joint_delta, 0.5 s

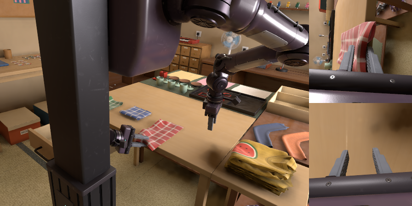R joints 69 35 -102 92 -60 -26 42, 470 -138 871, 18 0 -98, -97 -17 -17, 45. L joints -1 33 -98 79 68 3 -42, 258 71 791, 85 -41 -33, -36 0 -93, 23. Torso joints 859. Base. Camera -403 -441 1332, 75 54 -39, 60 -80 6

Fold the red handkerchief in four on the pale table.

L500516497527493488495500 B500500500
